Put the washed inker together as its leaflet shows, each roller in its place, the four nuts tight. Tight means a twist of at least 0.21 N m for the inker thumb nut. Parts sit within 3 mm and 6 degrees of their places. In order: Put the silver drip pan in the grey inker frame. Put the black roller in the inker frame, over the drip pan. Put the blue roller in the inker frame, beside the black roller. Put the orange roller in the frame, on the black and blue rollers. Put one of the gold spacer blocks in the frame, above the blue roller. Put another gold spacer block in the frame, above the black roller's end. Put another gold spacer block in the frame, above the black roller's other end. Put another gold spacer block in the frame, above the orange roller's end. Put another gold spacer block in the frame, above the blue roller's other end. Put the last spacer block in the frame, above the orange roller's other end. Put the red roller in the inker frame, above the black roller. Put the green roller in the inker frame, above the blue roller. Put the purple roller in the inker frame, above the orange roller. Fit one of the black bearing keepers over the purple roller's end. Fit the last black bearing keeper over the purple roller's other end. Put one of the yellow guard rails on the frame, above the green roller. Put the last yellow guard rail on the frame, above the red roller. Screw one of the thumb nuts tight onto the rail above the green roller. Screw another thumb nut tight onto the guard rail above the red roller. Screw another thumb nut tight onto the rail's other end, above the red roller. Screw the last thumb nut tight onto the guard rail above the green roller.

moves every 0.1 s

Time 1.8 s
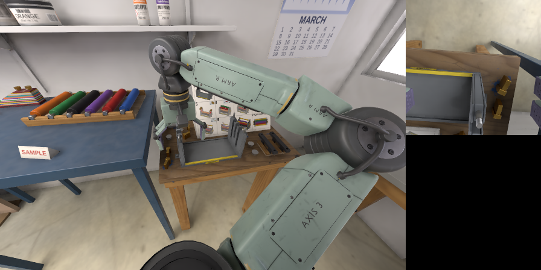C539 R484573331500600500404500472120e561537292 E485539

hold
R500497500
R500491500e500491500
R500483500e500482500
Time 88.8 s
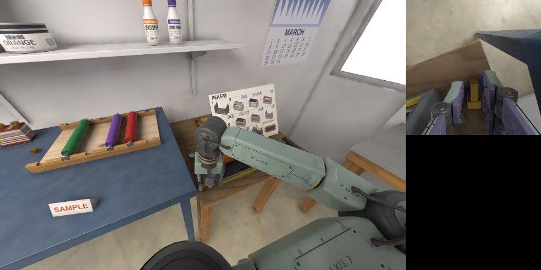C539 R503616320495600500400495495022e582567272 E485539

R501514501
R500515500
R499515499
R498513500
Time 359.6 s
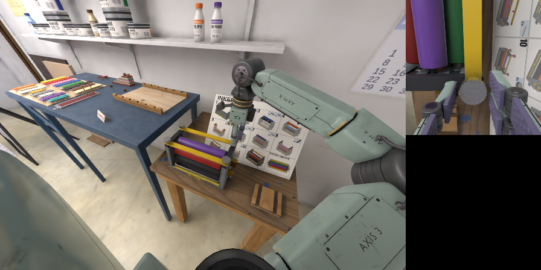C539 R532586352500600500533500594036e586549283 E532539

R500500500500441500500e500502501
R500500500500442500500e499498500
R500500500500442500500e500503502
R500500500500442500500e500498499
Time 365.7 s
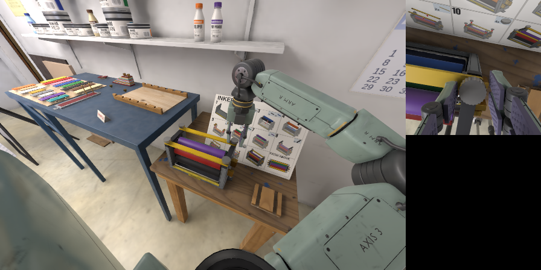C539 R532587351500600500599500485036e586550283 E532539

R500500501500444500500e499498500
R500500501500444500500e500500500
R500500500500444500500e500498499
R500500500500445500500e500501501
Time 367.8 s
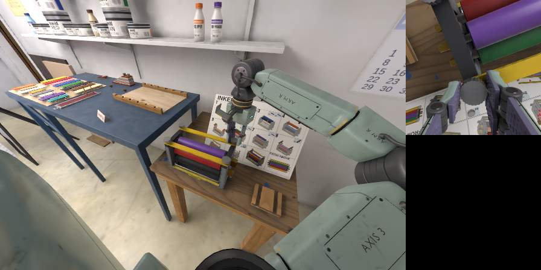C539 R532586351500600500437500578028e586547282 E532539

R500500500500555500500e495477489
R500500500500557500500e496484492
R500500500500558500500e498492496
R500500500500558500500e501501500
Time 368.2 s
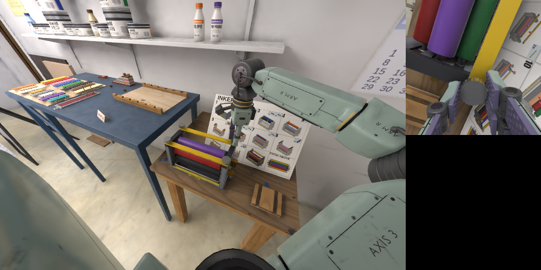C539 R532587351500600500517500599028e584541279 E532539

R500500500500557500500e500498499
R500500500500557499500e500500500
R500500500500558499500e499498499
R501500500500557500500e500501500
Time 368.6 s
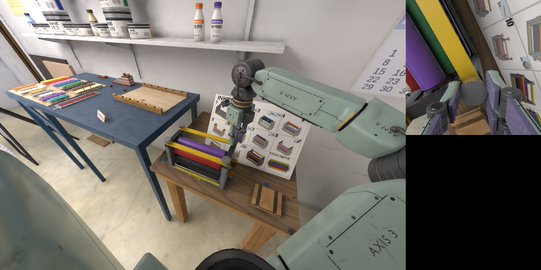C539 R532587351500600500585500553028e584541279 E532539

R501500500500557500500e501501500
R501500500500555499500e501501500
R500500500500545499500
R500500500500534500500e500500499
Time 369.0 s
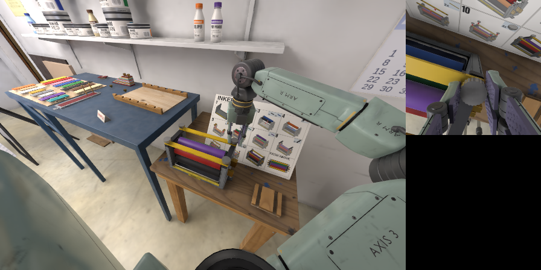C539 R532587351500600500599500484028e584540279 E532539

R501500499500528500500e502506502
R501500499500528499500
R500500499500528499500
R500500499500526500500e499498499
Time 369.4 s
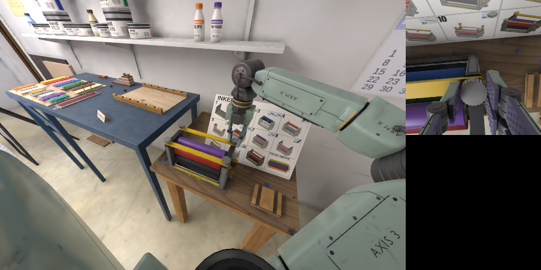C539 R532587351500600500584500446028e584540279 E532539

R500500500500496500500e501502501
hold
hold
hold
hold
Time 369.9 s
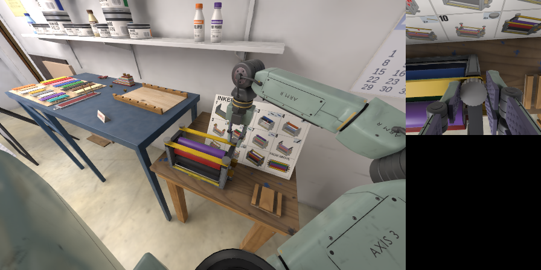C539 R532587351500600500588500452028e584541279 E532539

R500500499500510500500e500500500
R500500499500520500500e501506503
R500500499500521500500
R500500499499516500500
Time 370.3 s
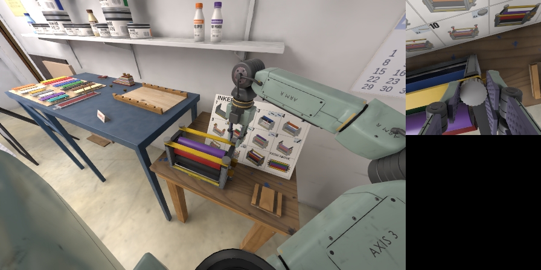C539 R532587351500600500575500434028e584541279 E532539

R500500499499511500500
R500500499500507500500
R501500500500504500500
R501500500
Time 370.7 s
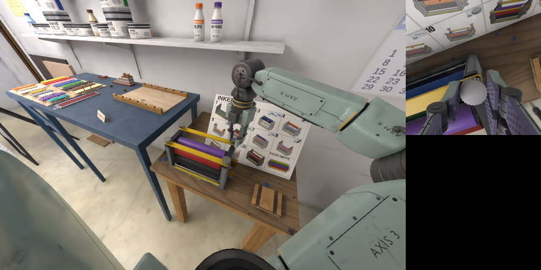C539 R532587351500600500569500428028e584540279 E532539

hold
hold
R501500500500506500500
R501500500500511500500e500499500
R501500500500511500500e501502501
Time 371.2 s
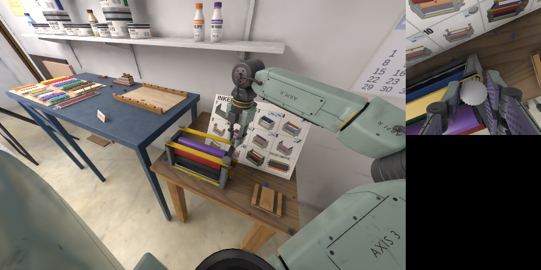C539 R532587351500600500565500424028e584540279 E532539

R501499499500508499500e502505502
R501499499500506500500e502508503
R501499499500504500500e502508503
Re501505502
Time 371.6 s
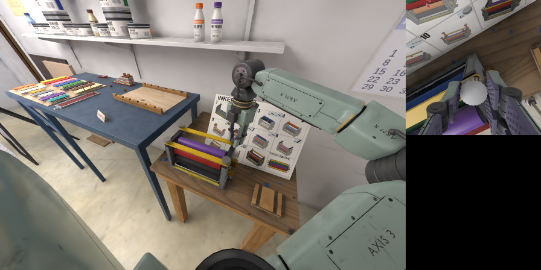C539 R532587351500600500557500418028e585543280 E532539

hold
hold
R500500500500500500500
hold
hold
hold
R500500500
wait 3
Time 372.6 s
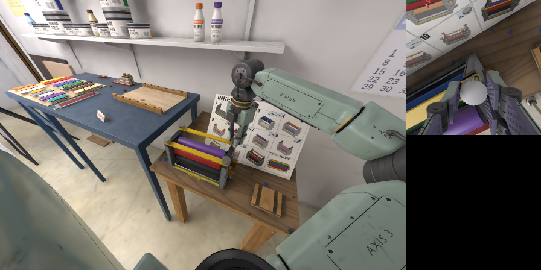C539 R532587351500600500557500418028e585543280 E532539

R500500500500500500532
hold
R501499500500501500500
hold
